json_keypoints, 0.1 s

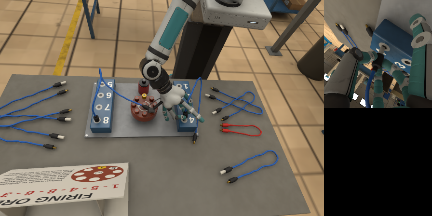R 626 -195 903, 24 65 -72, -91 42 7, 15, tips 0 -16 145, 89 -28 145, 9 13 146, -8 13 145, -94 -30 144. Base. Camera 1016 -358 1537, -54 9 -84, -2 99 12
{"arm": {"points": [596.8, -272.0, 990.3, 642.1, -202.0, 902.2, 610.1, -187.2, 904.6], "thumb": [0.0, -15.7, 145.4], "index": [89.1, -28.4, 145.4], "middle": [9.5, 12.6, 145.6], "ring": [-8.5, 13.1, 145.3], "little": [-93.6, -30.4, 143.7]}, "base": [0.0, 0.0, 0.000]}

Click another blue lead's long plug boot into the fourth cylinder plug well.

{"arm": {"points": [598.4, -270.6, 987.4, 636.5, -197.3, 899.8, 618.1, -188.9, 901.2], "thumb": [-1.0, -6.5, 140.4], "index": [89.9, -28.8, 144.7], "middle": [6.4, 8.1, 142.8], "ring": [-3.4, 2.3, 139.3], "little": [-93.5, -30.3, 143.7]}, "base": [-0.2, 0.0, 0.000]}
